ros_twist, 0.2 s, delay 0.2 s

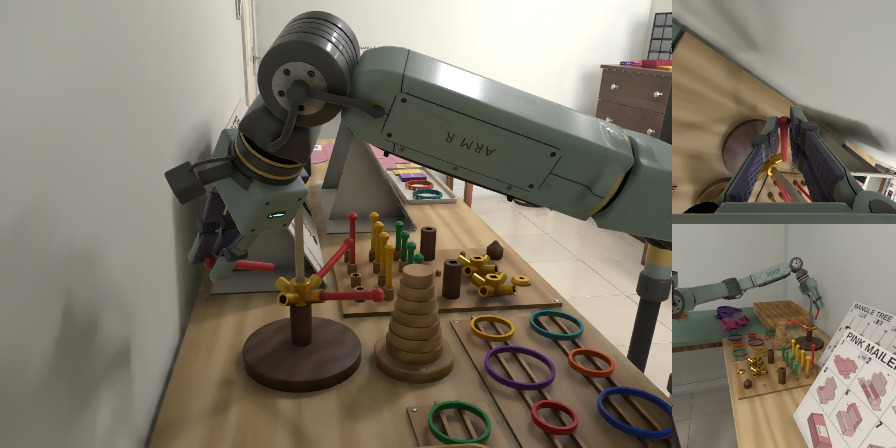R 886 -274 172, 11 -58 -81, -1 -81 58, 14. Base. Camera 1105 224 399, -57 -75 -34, -80 60 0

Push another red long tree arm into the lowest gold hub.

twist: {linear: {x: -0.014, y: 0.012, z: -0.037}, angular: {x: -0.05, y: 0.05, z: 0.00}}
gripper: {position: 0.000}
cmd_vel: {linear: {x: 0.000, y: 0.000}, angular: {z: 0.00}}
